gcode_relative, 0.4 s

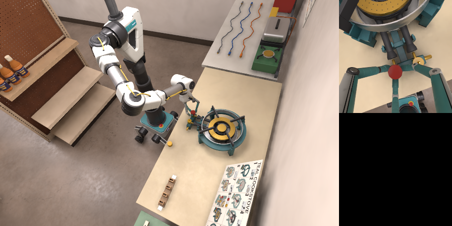R 467 -51 89, 26 2 -97, -69 -70 -20, 24, tips 0 -20 199, 17 10 198, -14 8 197. Base. Camera 888 -695 1222, -41 41 -82, 83 54 -14

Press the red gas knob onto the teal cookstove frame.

G91 G1 X-0.4 Y-0.1 Z3.0 A0.0 B0.0 C0.0 S25.6
